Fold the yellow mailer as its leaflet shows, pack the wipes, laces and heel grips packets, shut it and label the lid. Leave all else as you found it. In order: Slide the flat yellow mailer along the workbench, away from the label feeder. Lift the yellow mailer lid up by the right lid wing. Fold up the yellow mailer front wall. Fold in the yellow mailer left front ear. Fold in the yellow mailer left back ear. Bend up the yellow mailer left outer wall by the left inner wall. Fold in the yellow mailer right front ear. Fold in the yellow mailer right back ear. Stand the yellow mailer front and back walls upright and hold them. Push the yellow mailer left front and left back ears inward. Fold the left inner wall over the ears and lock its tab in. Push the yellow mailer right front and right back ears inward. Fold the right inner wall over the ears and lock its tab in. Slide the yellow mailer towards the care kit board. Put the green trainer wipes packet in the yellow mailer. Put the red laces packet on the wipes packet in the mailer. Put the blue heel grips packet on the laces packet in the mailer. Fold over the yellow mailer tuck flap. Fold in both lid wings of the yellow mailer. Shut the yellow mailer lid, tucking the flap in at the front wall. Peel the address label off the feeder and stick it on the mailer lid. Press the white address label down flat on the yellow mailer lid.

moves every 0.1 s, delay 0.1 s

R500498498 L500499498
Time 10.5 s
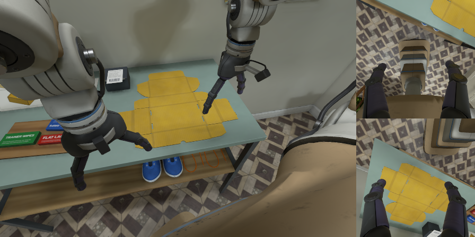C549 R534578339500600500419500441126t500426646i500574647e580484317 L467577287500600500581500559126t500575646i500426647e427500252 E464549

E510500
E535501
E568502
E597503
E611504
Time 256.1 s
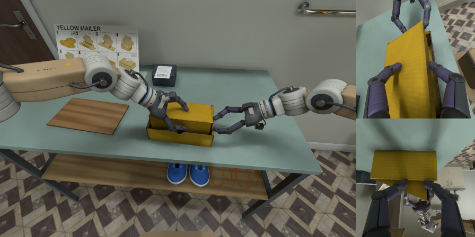C547 R534605344418556514483500401034t500475646i500525647e617545286 L505601346570571511486528405058t500536646i500461646e415538302 E500547

Rt500497500 L499500496485500503500t500506499i500497500
L499500496484500503500i500497500
L499500495484500503500t500503500
L499502495484500503500t500501500i500498500
Rt500498501 L499504496485499502500e533500500
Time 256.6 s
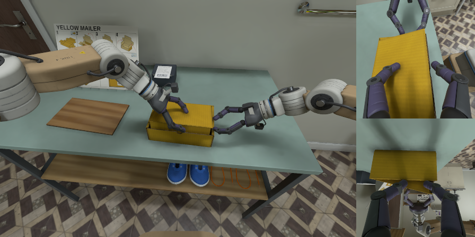C547 R534605343418556514483500401034t500474646i500525646e617545285 L504601344567574492485503401069t500543646i500457646e426536303 E500547

L499505497490499502500t500499500e523501499
L499507497i500501501
L499508497i500502501
Rt500498501 L499507497499500500500
L499507496
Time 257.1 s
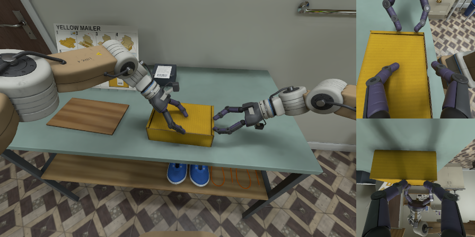C547 R534605343418556514483500401034t500474646i500525646e617545285 L504604344565574482485489402070t500543646i500456646e435536303 E500547

L499508495i500502501
L499508495i500502501
hold
hold
hold
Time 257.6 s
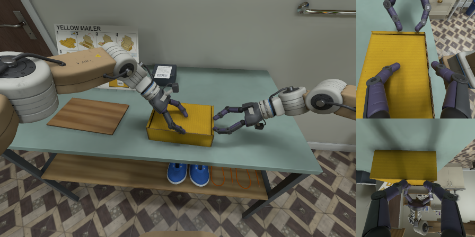C547 R534605344418556514483500401034t500474646i500525646e617545286 L504604344566573484485492401068t500543646i500458646e434537304 E500547

R500494499 L499493494i500501502
R500480499 L499478494
R498466499t500500501 L499466495
R500464496500501500500t500501500 L496465497500500500500i500500499
R505475492493508504500t500502499i500501499 L486476510510502496500t500493499i500509498
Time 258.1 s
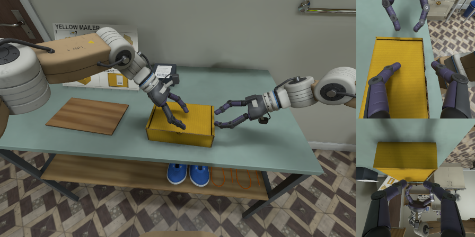C547 R534596343419557514482500402035t500473647i500524647e618540283 L504595342565574482486489402067t500543646i500459648e432532302 E500547

R511487489484515508500t500502499i500500499 L476489525520504493500t500495500i500504499
R513494489481519510500 L472495531525503491500t500499500i500501500
R514494488480520511500 L472496530526502491500t500491499i500513498
R516493487480520511500 L472496528527501492500t500496500i500503500
R516493487480519511500t500501500i500499500 L472496526528500492500t500491499i500512498
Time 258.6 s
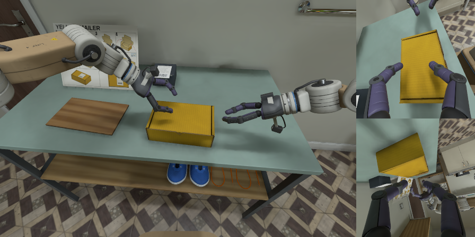C547 R541590338417550524456467416033t500475646i500524646e627542274 L492590358574567507482530406050t500535645i500468646e416531301 E500547

R515493487480519511500e514500478 L472497524527498493500t500499501i500499501e465515490
R516493488480520511500 L471497523527497494500t500493499i500512498
R516492487480520511500 L471497519528496495500t500498501i500500501
R516492487480519511500t500501500i500499500 L472497516528494496500t500493499i500511498
R516493487480519511500 L471496514527492498500t500498501i500498502
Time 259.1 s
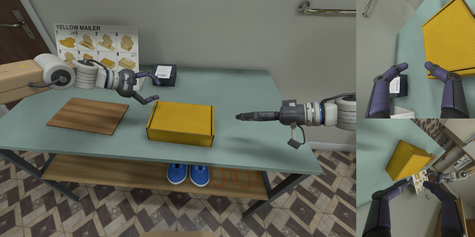C547 R550586332419545537442432455031t500476646i500524646e636542259 L478588371579547540490573433036t500528645i500476645e397539295 E500547

R516493487481519511500 L471496512527492499500t500494499i500509498
R516493486480519511500 L471496508526491499500t500498501i500498502
R516492486480519511500 L470496506526489500500t500493498i500510497e484520484
R514493488482518510500 L472495503524488501500t500501501i500497502
R513494489484517509500i500501500 L475495500521488501500i500497501
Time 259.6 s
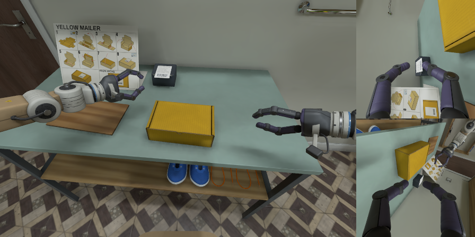C547 R559582326425545549451413504030t500476646i500523646e641539245 L462585378569520569498596474022t500521645i500482645e384549286 E500547

R511494490487514508500 L479495499517489501500
R510495491489512507500 L483497498514491501500
R505497495494507504500 L490498498508494501500
R501498498498502501500
hold
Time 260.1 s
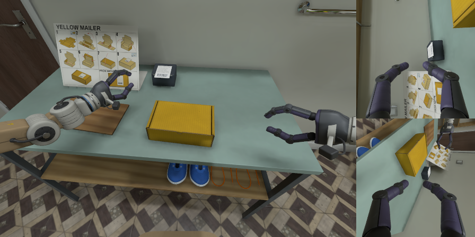C547 R564581323431547555464412530031t500476646i500524646e642537237 L453583378557504582498600497030t500524646i500477647e381557281 E500547

hold
hold
hold
L500499498
hold
L500498498
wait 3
B502500499
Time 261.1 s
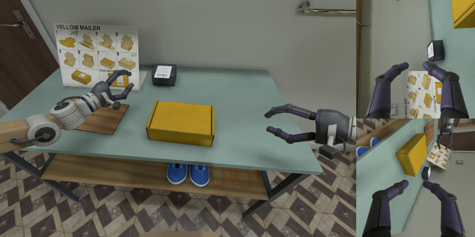C547 R564581323431547555464412530031t500476646i500524646e642537237 L453583378557504582498600497030t500524646i500477647e381557281 E500547

B510500495
B520500491
L500501502 B528500487
R499500501 B534499484
B538499482
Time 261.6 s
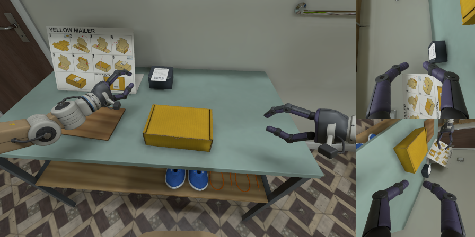C547 R564581323431547555464412530031t500476646i500524646e642537238 L454583379557504582498600497030t500524646i500477647e381557282 E500547

L499498498501500500500 B538499482
L499498498 B534499484
B528500486
B519500490
B510500496
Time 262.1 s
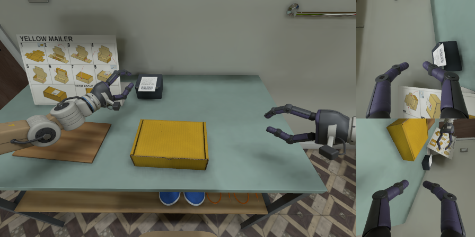C547 R564581322431547555464412530031t500476646i500524646e642537236 L453583378557503582498600497030t500524646i500477647e381557280 E500547

hold
hold
hold
hold
hold
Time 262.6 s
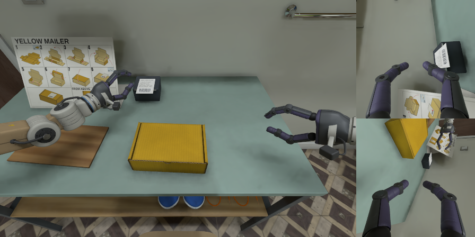C547 R564581322431547555464412530031t500476646i500524646e642537237 L453583378557503582498600498030t500524646i500477647e381557281 E500547

hold
hold
L500512500
L501526503
L501533504
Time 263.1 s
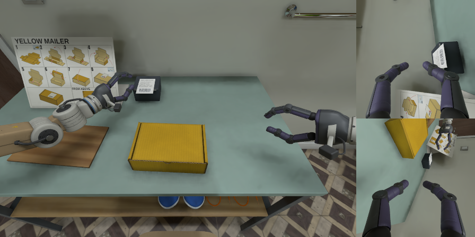C547 R564581323431547555464412530031t500476646i500524646e642537237 L454587378557503582498600497030t500524646i500477647e382558281 E500547

L501533503t500499500i500502500
L501531503i500501500
L503530504
L506524507t500495499i500507498
L508517511t500495500i500504500
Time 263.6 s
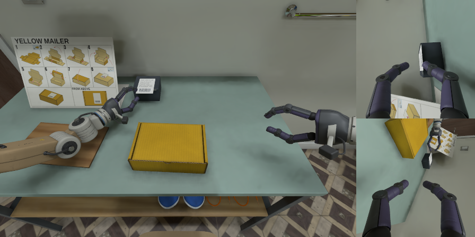C547 R564581323431547555464412530031t500476646i500524646e642537237 L455605381558503582498600498028t500523646i500478647e391570282 E500547

L509507514t500490497i500514495
L510502514t500497501i500502501
L508499511t500495499i500507498
L506498508t500490496i500513495
L504498504t500498500i500502500
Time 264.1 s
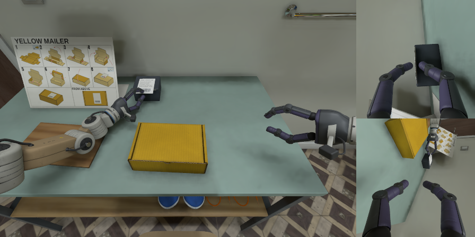C547 R564581322431547555464412530031t500476646i500524646e642537236 L460608388557503582498600498010t500514645i500488645e403575286 E500547

L502498502t500503502i500495503
L500499501i500490505
hold
Li500498500
Lt500495500i500506500
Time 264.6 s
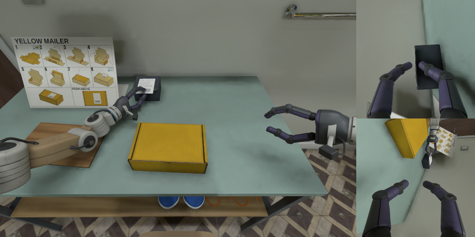C547 R564581322431547555464412530031t500476646i500524646e642537236 L461608390557503582498600498014t500515646i500485647e406575287 E500547

hold
Lt500495500i500505500
Lt500495500i500506500
L499498498t500495500i500506500
L499495497t500499499i500502499
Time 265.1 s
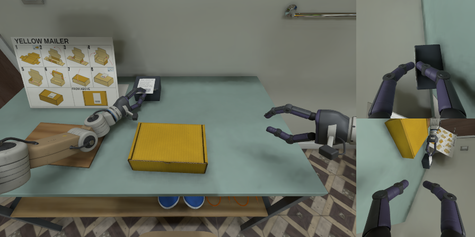C547 R564581322431547555464412530031t500476646i500524646e642537236 L461608390557503582498600498000t500508646i500491647e406575287 E500547

L498492497t500490495i500515492
L498491496t500478487i500531479
L497491495t500467478i500541467e493492502
L497490496t500469479i500541467
L498489497
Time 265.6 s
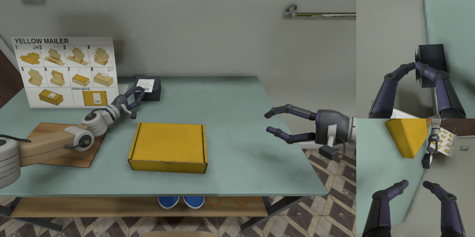C547 R564581322431547555464412530031t500476646i500524646e642537236 L460604389557503582498600498000t500506645i500495645e402573287 E500547

L496482494t500472480
L492474490
L490470486
L489471484t500472481
L489473484
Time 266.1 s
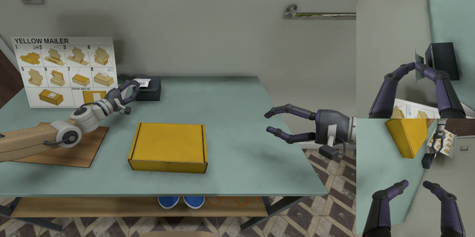C547 R564581322431547555464412530031t500476646i500524646e642537236 L457594384557503582498600497000t500505645i500495645e392565285 E500547

L490476485
L491480487
L492483489e487488493
L494489492e493489498
Le498496500
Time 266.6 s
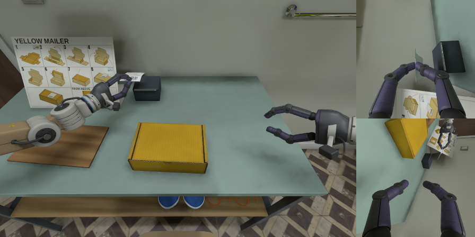C547 R564581323431547555464412530031t500476646i500524646e642537237 L452583378557503582498600497000t500505645i500495645e381558280 E500547

hold
hold
hold
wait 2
L499499500
hold
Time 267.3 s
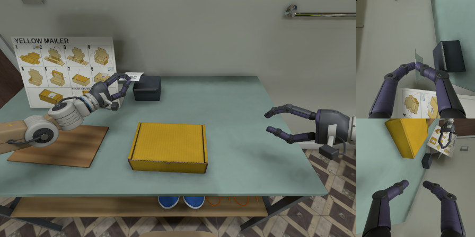C547 R564581323431547555464412530031t500476646i500524646e642537237 L452583377557503582498600498000t500505645i500495645e380556280 E500547

hold
hold
B497503499
B487510495
B474519490
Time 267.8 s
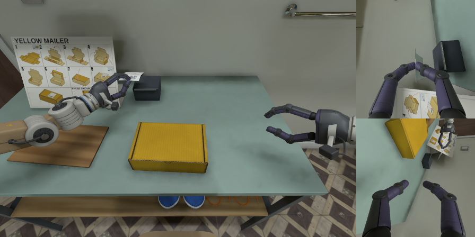C547 R564581322431547555464412530031t500476646i500524646e642537237 L452583377557504582498600497000t500505645i500495645e380556280 E500547

B466526487
L497497496 B464527486
B468524488
L502500502499500500500 B478516492
hold
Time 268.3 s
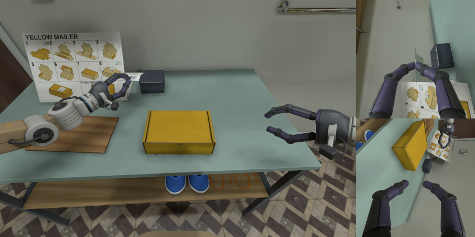C547 R564580323431547555464412530031t500476646i500524646e644537239 L452583378557503582498600498000t500505645i500495645e382557282 E500547

hold
hold
hold
hold
hold
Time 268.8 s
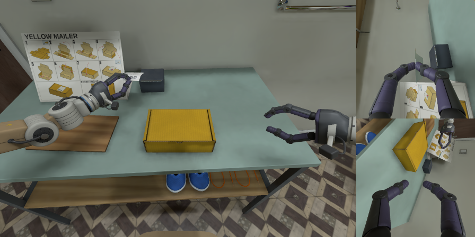C547 R564581322431547555464412530031t500476646i500524646e642537237 L452583378557504582498600497000t500505645i500495645e380556280 E500547

hold
hold
hold
hold
R485500510499494497500 L515500486501499499500
R470502521497488495500 L532501474502499499500
